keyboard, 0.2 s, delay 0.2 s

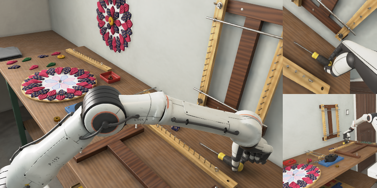R 406 695 691, 0 100 1, 73 0 68, 9, tips 24 45 176, 22 87 178, 9 63 93, -14 60 83, -31 58 75. Base. Camera 1524, 3 50 86, 100 -5 0

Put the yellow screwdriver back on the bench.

> d8 r1 w3 i4 x9 thumb 0 2 0 middle 0 1 0 ring 0 0 -1
